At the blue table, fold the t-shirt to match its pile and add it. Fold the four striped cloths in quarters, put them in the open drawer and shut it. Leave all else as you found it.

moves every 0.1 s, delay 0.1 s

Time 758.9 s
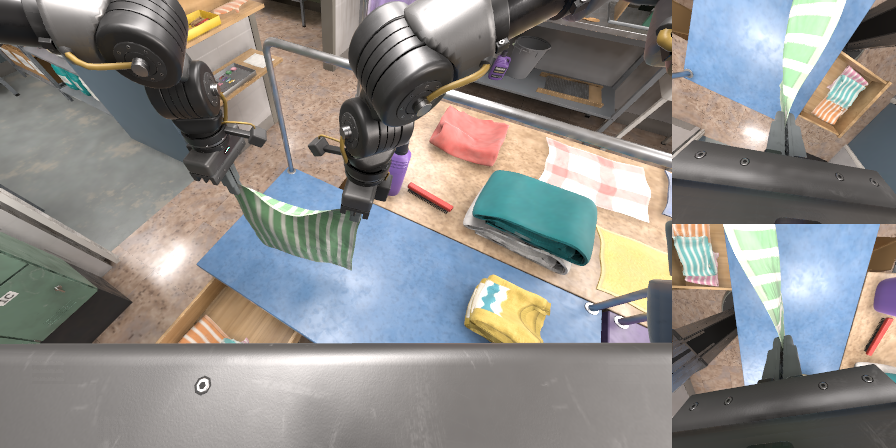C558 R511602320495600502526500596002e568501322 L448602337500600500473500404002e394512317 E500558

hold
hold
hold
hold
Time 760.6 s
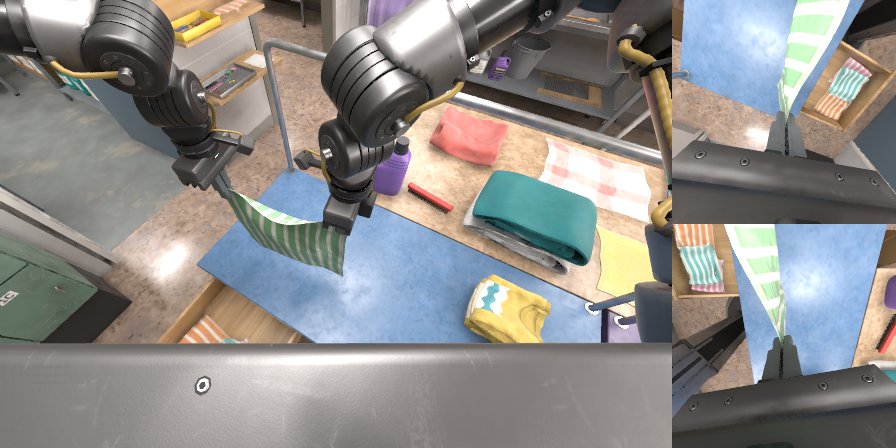C558 R504605314495600502533500594002e559503323 L442604336500600500467500406002e390513315 E500558

R489508492499504499500 L492509502500505500500
R489509492500504500500 L492509503500505500500
R490509494500505500500 L493510504500505500500
R491510494500505500500 L494510504500505500500
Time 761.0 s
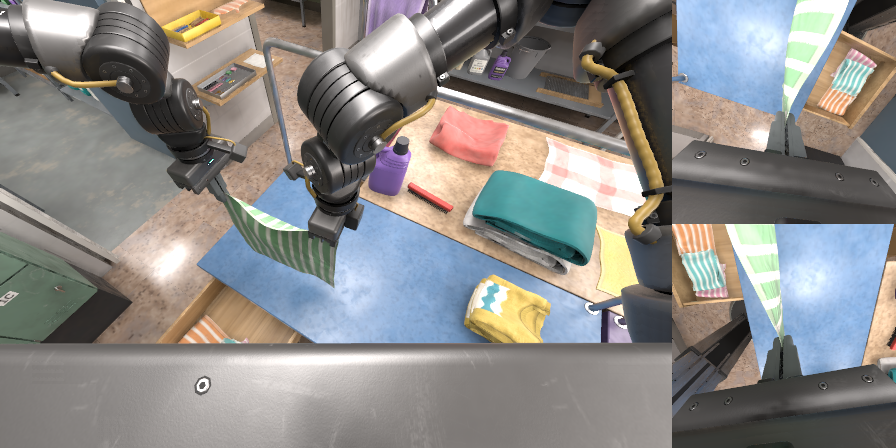C558 R499608310496600502539500592002e552506323 L439608337500600500461500408002e387516314 E500558

R492511496500505500500 L495511505500505500500
R493513497500505500500 L496512506500505501500
R494514499500505500500 L497513508500505501500
R495515501500504500500 L498514510501504500500
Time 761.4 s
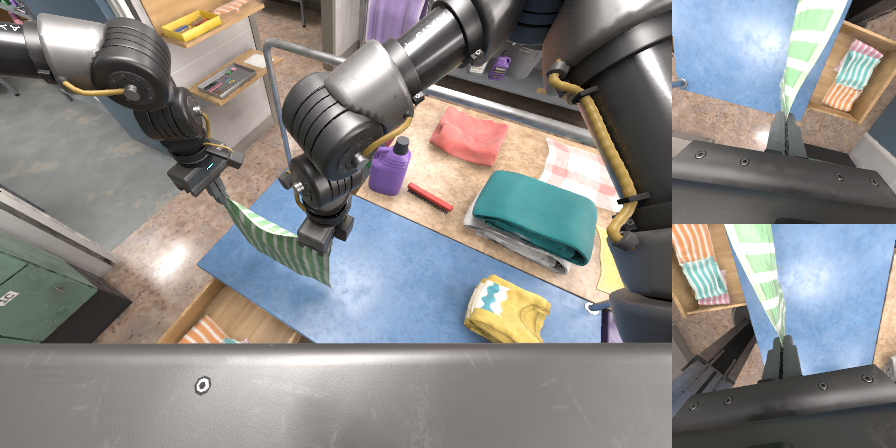C558 R496613309496600502545500589002e547510324 L436613339500600500454500411002e386519315 E500558

R498514504500504500500e493509501 L500515512501503500500
R501514508 L503515513501503500500
R506511512501502499500 L507512515501502499500
R510509516502501499500 L510509517
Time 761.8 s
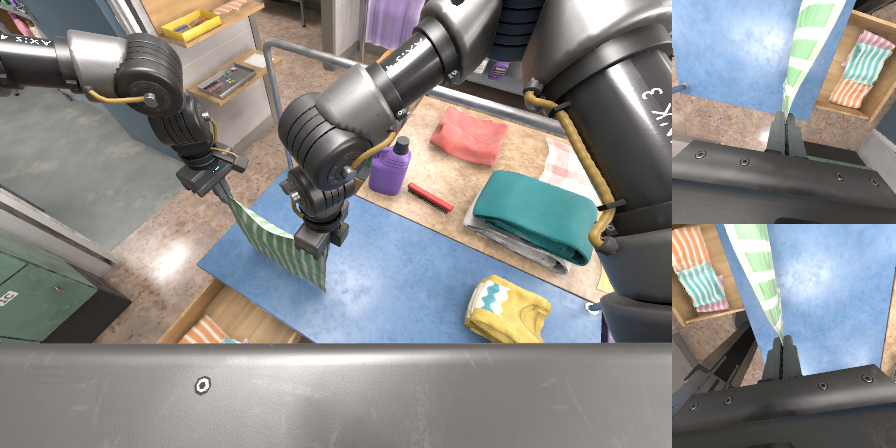C558 R495619310497600502550500587002e545514325 L436619344500600500450500413002e389523317 E500558

R512507519502500499500 L512507519502500499500e513503508
R512508520502500499500 L512507519503500499500
R512509518502500499500 L511508519503500499500
R510511516503500499500 L510511517503500498500
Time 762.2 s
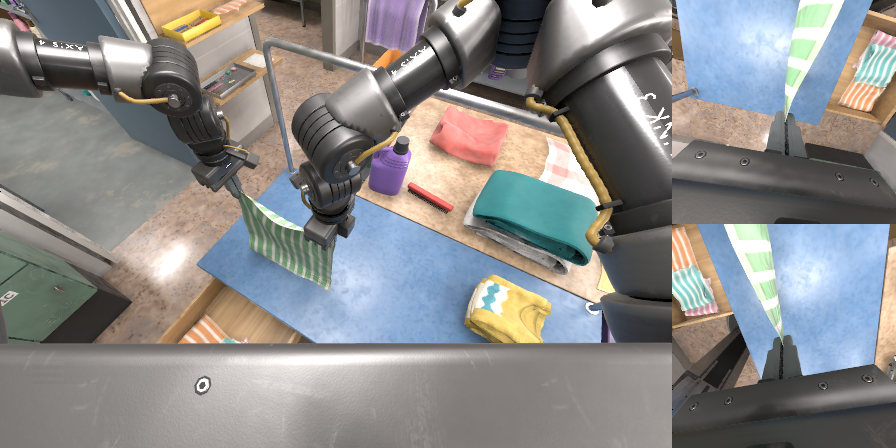C558 R499622318498600504551497586002e548516327 L440622351501600503449503414002e393525320 E500558

R509513516503500498500 L509513515503500498500
R508514515 L509514515503500498500
R508515514502500499500 L509514515503500498500
R509514514502500499500 L508515514503500499500
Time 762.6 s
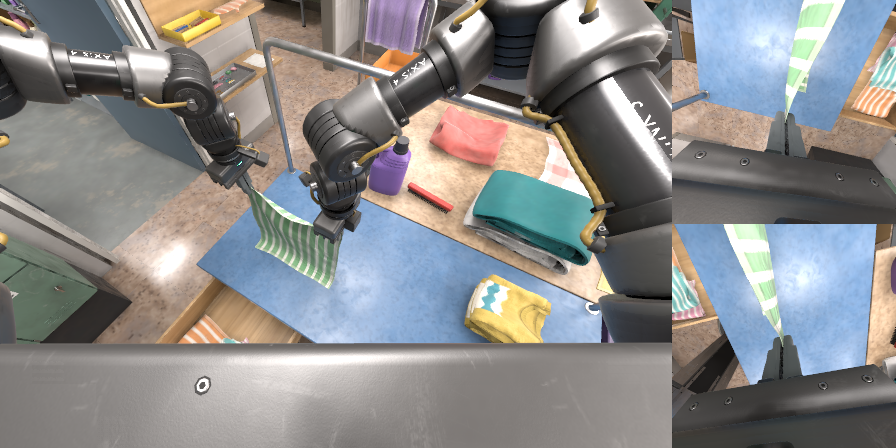C558 R503627324500600507550493586002e550520328 L444627358504600506450507414002e397530323 E500558

R509514514503500499500 L509514514503500499500
R508514513503500499500 L509514513503500498500
R508514513503500499500e500509502 L508514513503500498500
R507514513502500498500 L506514512503500498500
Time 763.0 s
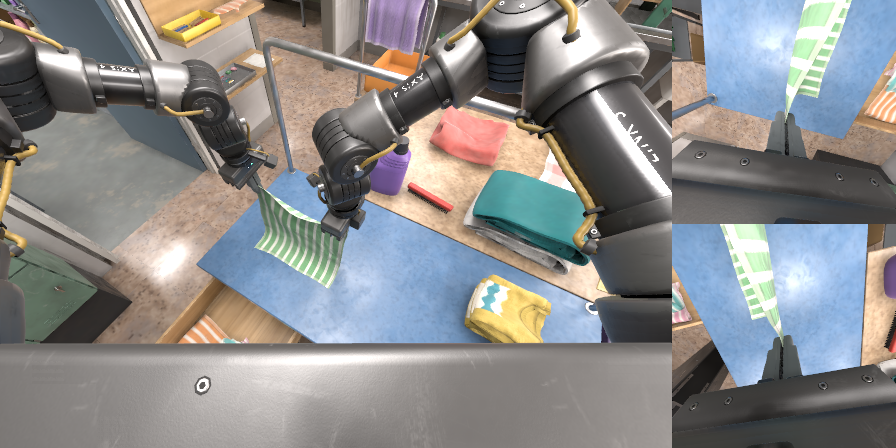C558 R506633330502599511550490586002e551525329 L448633364506599510450512414002e400535325 E500558

R507514512502500498500e502514503 L507514512503500499500
R507513512502500499500e507519504 L507513512503500499500
R507513511502500499500e508518504 L508512512503500499500
R508512511503500499500e502513502 L507513511502500498500
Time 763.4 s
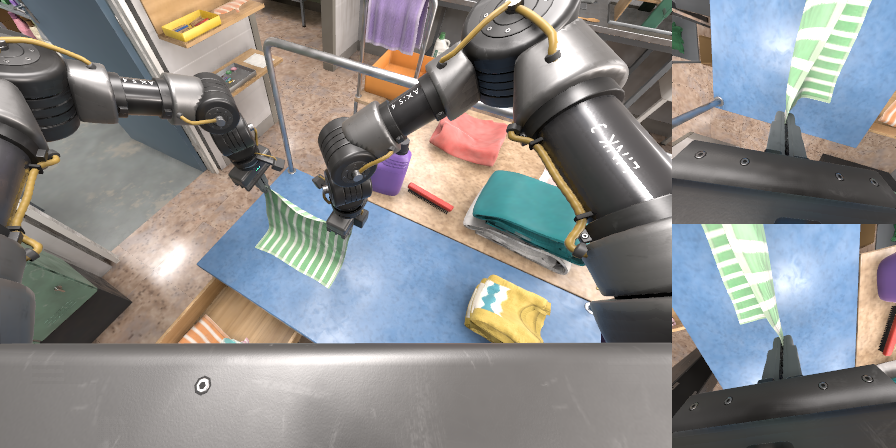C558 R509639335504599513550486586002e553530331 L451639369508599514450516415002e404540327 E500558

R506513511503500499500e500510501 L507513510502500498500
R505512509502500499500e505514502 L505512509502500499500
R505512509502500499500e507518503 L505511509503500499500
R506511509502500499500e506517502 L505511509
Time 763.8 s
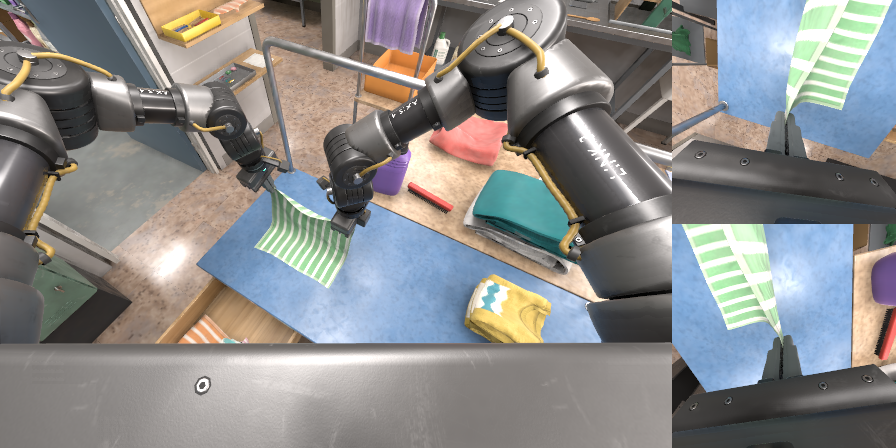C558 R511644340505599516550483585002e554536332 L453644374510598516451519415002e406544328 E500558

R506511509502500499500 L505512508502500499500
R505510507 L505510508502500499500
R504509507502500499500 L504509507502500499500
R503509506 L503508506502500499500
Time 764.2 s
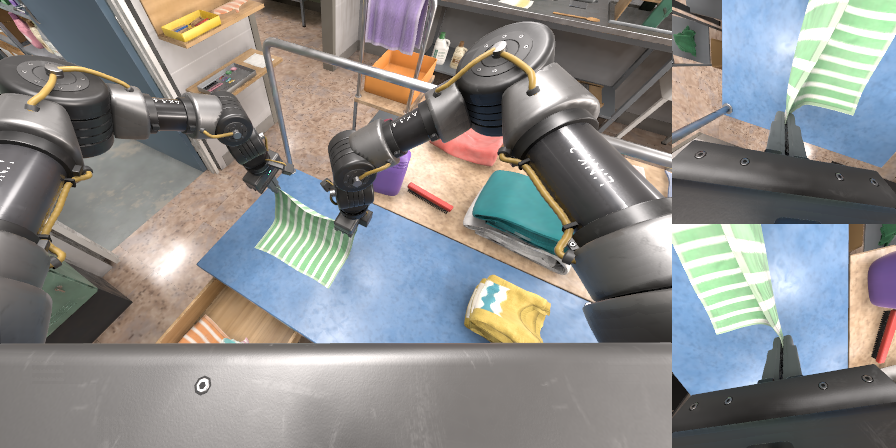C558 R514649343507598518549481585002e556542332 L455649377511598519451522416002e409548329 E500558

R502505504 L502505504
hold
hold
hold
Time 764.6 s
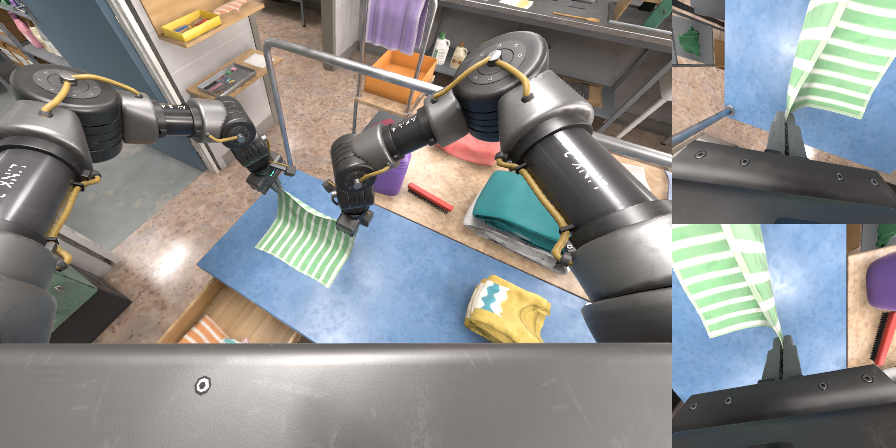C558 R515652345507598520549479585002e556544332 L456652379512597521451524416002e410551329 E500558

hold
hold
hold
R499500499 L499499500
hold
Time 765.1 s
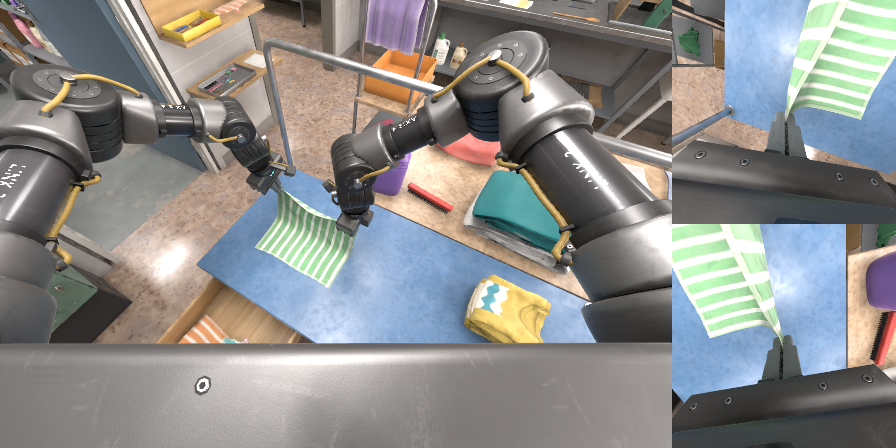C558 R515652345507598520549479585002e556544332 L456652379512597521451524416002e410551329 E500558

hold
hold
hold
R499503499503501498500 L499504499503500498500
R498506499505501497500 L498507498505500497500
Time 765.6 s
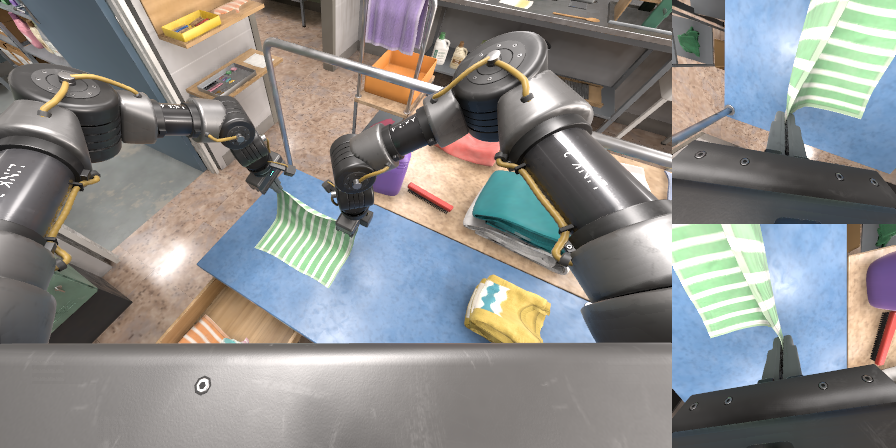C558 R514652345507598520549479585002e556544332 L456651379512597521451524416002e410551329 E500558

R497508498507500496500 L497509496507500496500
R496508497507500495500e482512497 L497507497508500495500
R496509496507500496500e486517497 L497508496507500495500
R497509496506500497500e489517497 L497509495505500496500
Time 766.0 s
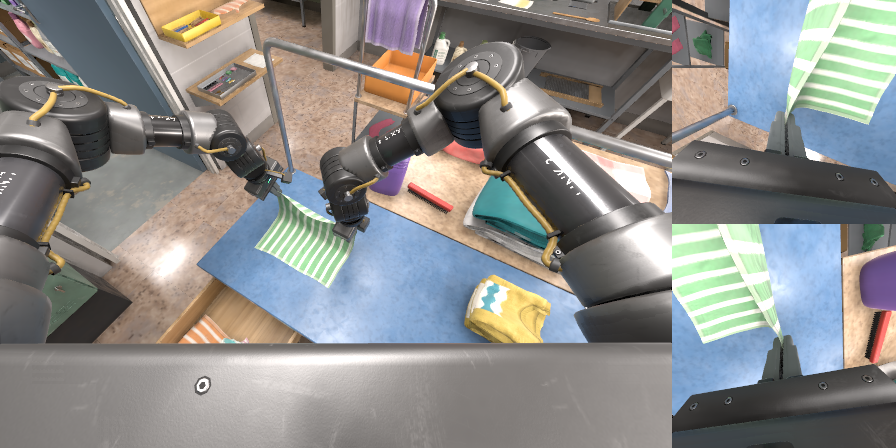C558 R514654344512595528548470582002e550547331 L455654378517594529453534419002e403554326 E500558

R497509495504500498500 L497509495504500498500
R497509494503500498500 L496510494504500498500
R495510493503499498500 L496510493504500498500
R494510492503499498500 L494510492504500498500
